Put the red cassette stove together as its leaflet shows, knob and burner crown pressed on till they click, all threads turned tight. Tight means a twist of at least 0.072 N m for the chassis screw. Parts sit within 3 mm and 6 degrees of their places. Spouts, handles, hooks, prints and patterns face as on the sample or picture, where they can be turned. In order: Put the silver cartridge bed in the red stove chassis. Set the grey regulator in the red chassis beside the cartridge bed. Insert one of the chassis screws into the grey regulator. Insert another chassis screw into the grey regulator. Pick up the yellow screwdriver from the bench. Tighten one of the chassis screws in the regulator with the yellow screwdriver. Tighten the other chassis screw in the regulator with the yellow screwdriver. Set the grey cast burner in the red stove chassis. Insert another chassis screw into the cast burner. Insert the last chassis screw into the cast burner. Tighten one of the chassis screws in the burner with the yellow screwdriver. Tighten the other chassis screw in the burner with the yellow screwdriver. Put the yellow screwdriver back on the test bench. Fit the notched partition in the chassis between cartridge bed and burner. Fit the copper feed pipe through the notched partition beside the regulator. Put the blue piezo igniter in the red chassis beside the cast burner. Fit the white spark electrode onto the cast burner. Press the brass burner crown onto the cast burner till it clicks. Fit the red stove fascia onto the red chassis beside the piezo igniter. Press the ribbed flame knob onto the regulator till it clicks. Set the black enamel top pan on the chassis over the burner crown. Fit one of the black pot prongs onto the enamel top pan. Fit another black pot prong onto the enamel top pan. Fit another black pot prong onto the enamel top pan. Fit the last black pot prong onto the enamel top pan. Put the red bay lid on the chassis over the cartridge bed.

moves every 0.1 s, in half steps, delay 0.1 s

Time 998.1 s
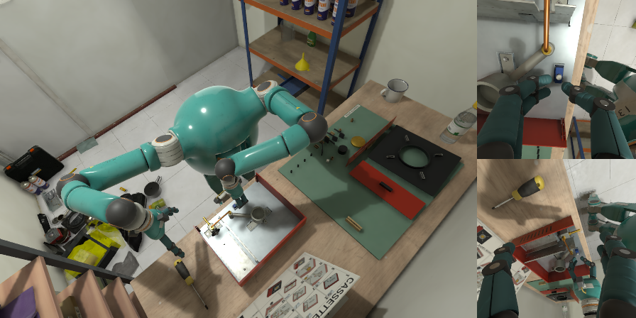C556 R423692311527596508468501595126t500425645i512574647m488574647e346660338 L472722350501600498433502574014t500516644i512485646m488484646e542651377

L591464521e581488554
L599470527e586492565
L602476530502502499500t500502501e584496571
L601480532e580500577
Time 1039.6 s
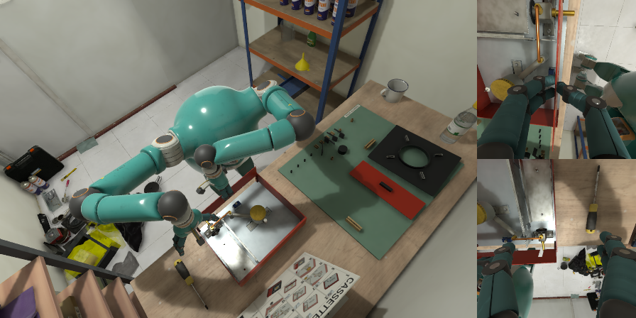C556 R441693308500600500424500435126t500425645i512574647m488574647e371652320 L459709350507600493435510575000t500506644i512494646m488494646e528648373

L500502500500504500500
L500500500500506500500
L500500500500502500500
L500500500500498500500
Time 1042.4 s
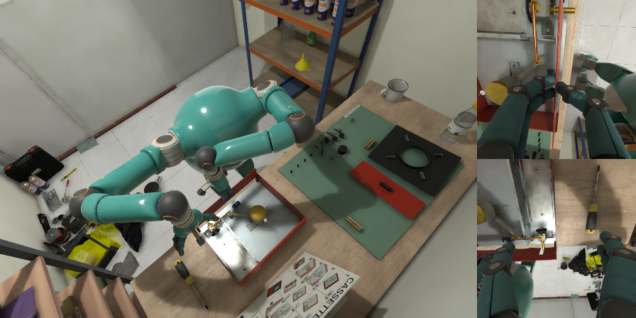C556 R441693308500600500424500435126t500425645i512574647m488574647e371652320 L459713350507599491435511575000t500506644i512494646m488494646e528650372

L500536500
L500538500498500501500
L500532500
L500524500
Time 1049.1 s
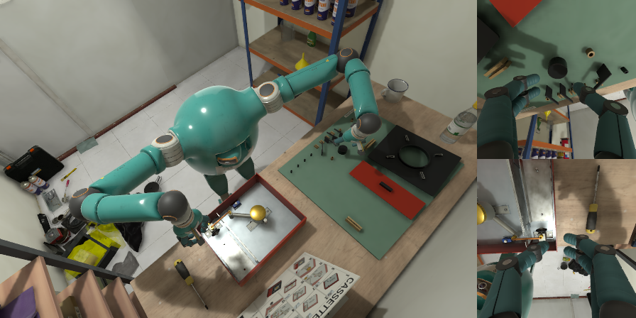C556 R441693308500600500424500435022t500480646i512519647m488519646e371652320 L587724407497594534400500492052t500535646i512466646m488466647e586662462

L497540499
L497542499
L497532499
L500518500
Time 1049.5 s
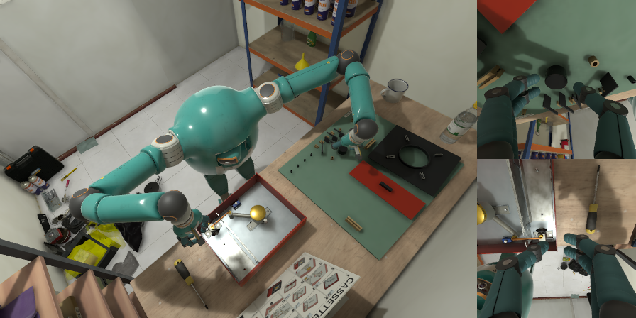C556 R441693308500600500424500435022t500480646i512519647m488519646e371652320 L586732407497594534400500492052t500535646i512466646m488466647e586664460

L500508500
hold
hold
hold
Lt500495500i500505500m500505500
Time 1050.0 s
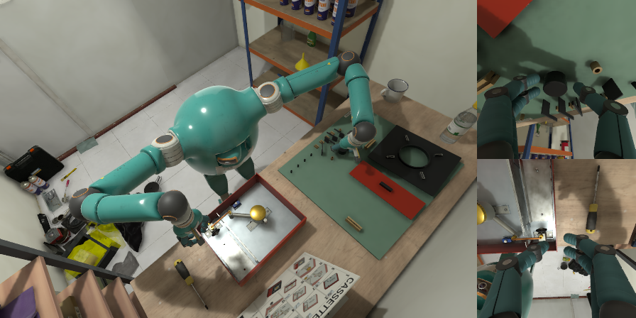C556 R441693308500600500424500435022t500480646i512519647m488519646e371652320 L586735407497594534400500492052t500535646i512466646m488466647e586664460

hold
Lt500495500i500505500m500505500
Lt500495500i500505500m500505500
Lt500495500i500505500m500505500
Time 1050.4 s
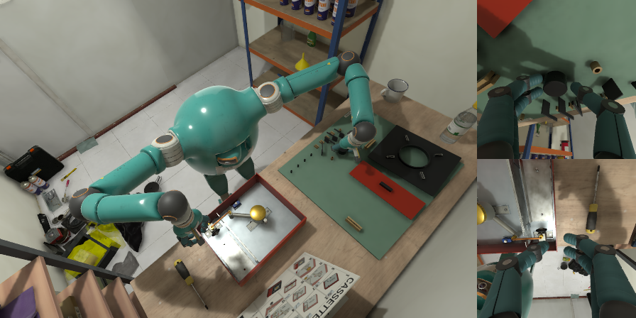C556 R441693308500600500424500435022t500480646i512519647m488519646e371652320 L586735407497594534400500492041t500529646i512472647m488472647e586664460

Lt500494500i500505500m500505500
Lt500495500i500505500m500505500
Lt500497500i500505500m500502500
Li500501499
Lt500483494i500511497m500513496
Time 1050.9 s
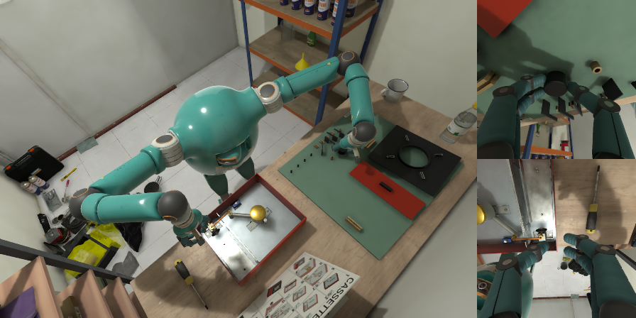C556 R441693308500600500424500435022t500480646i512519647m488519646e371652320 L586734407497594534400500492032t500525646i512477647m488475647e586664460

Lt500468484i500523491m500525490
Lt500460476i500531486m500533485
Lt500462477
Lt500462478i500531486m500533485
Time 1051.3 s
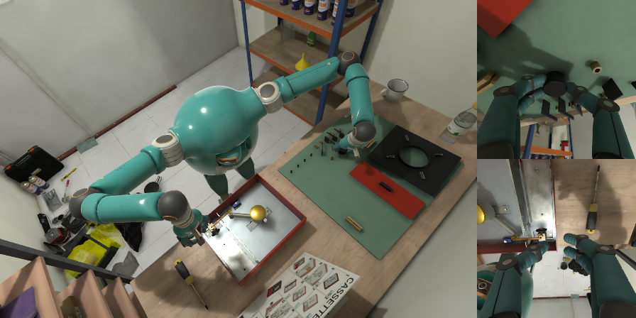C556 R441693308500600500424500435022t500480646i512519647m488519646e371652320 L586734407497594534400500492028t500522644i512478646m488476646e586664460

Lt500463479
Lm500534485
hold
L500494500
L500480500
L500460500
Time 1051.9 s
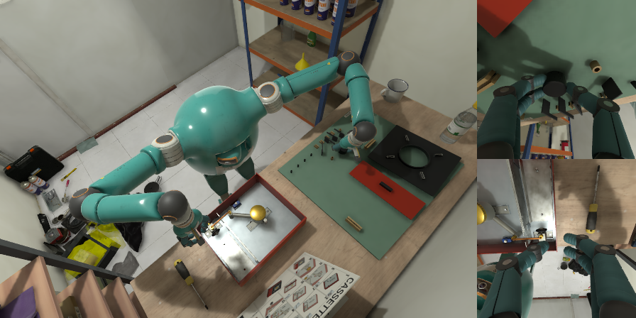C556 R441693308500600500424500435022t500480646i512519647m488519646e371652320 L586733407497594534400500492028t500521644i512477646m488476646e586664460

L499440498
L500438500
L500452500
L502472499
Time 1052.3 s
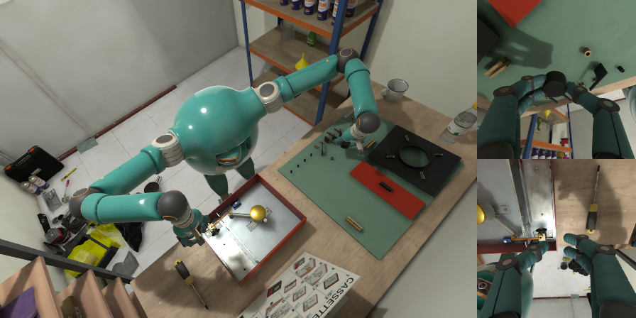C556 R441693308500600500424500435022t500480646i512519647m488519646e371652320 L586721407497594534400500492028t500521644i512477646m488476646e585662462

hold
L500498500
hold
hold
B498499501
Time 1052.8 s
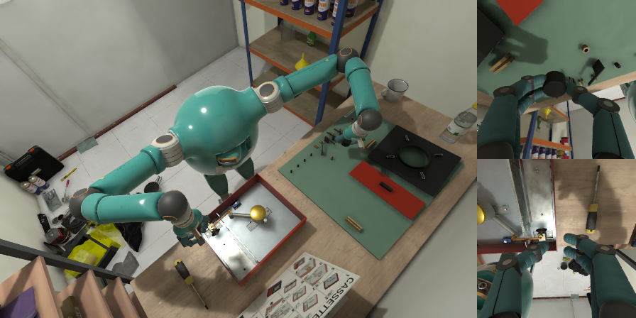C556 R441693308500600500424500435022t500480646i512519647m488519646e371652320 L586719407497594534400500492028t500521644i512477646m488476646e585662462

B492495503
B483489505
B473483508
B465478511
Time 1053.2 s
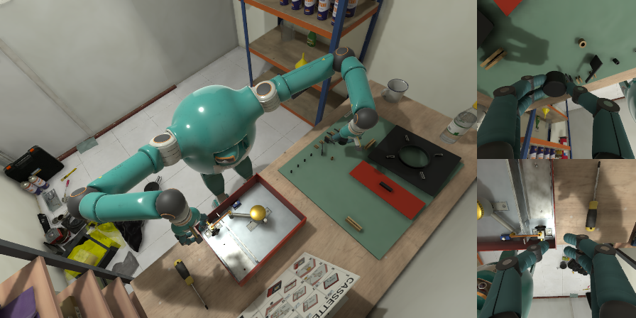C556 R437693311500600500425500434022t500480646i512519647m488519646e365652322 L580720412497594534400500490028t500521644i512477646m488476646e578662467

B458473514
B453470516
B449467517
B446465517
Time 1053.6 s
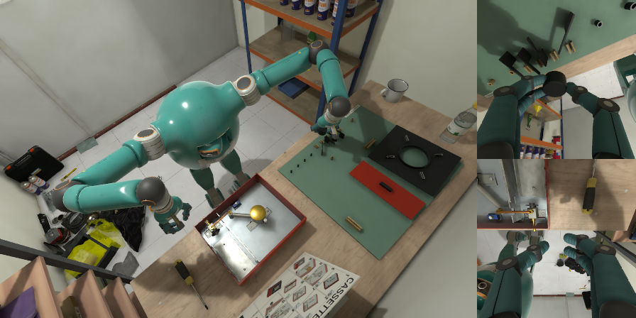C556 R420693322500600500428500430022t500480646i512519647m488519646e349652329 L559719429495594534401500486028t500521644i512477646m488476646e554662484

B444464518
B445465518
B447466517
B450468516
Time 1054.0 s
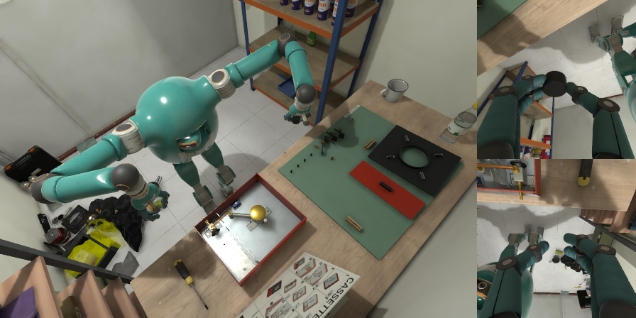C556 R400693333500600500432500427022t500480646i512519647m488519646e329652337 L532719448493594534402500480028t500521644i512477646m488476646e525662502

B455471515
B461475513
B468480511
B476485508
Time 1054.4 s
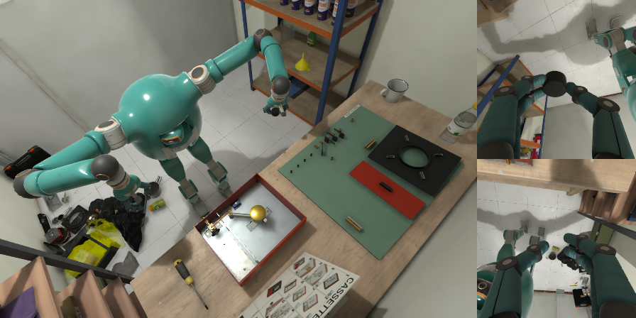C556 R385693341500600500435500424022t500480646i512519647m488519646e314652341 L512719461492594533403500476028t500521644i512478646m488476646e504662515

B485490505
B494496502
hold
Lt500464480i500532485m500534484
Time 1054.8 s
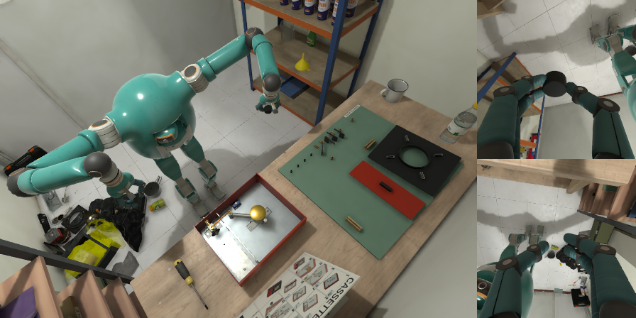C556 R381693342500600500436500423022t500480646i512519647m488519646e310652342 L508719463492594533403500476028t500521644i512477646m488476646e498662517

hold
hold
hold
hold
